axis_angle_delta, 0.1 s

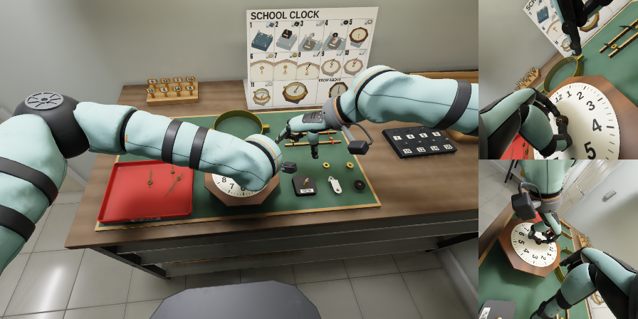R 448 -170 132, 0 0 -100, 50 87 1, 60, tips 13 -11 103, 13 87 105, 5 36 62. L 438 -41 68, 2 0 -100, -97 -23 -2, 8, tips 14 -25 90, 15 -52 92, 6 -38 53. Base. Head -5 46. Camera 148 -9 519, 58 -6 -81, -8 -100 1

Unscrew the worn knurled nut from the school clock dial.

right position: 0.0 0.0 0.0; gripper: 6.0; thumb: 0.0 0.1 0.0; index: 0.0 0.2 0.0; middle: 0.1 0.0 0.0
left position: 0.1 -0.1 -0.1; rotation: 0.02 0.00 -1.00 16.8; gripper: 1.1; thumb: 0.1 0.2 0.0; index: 0.0 -0.1 0.0; middle: 0.0 0.0 0.1
base: 0.0 0.0 0.0
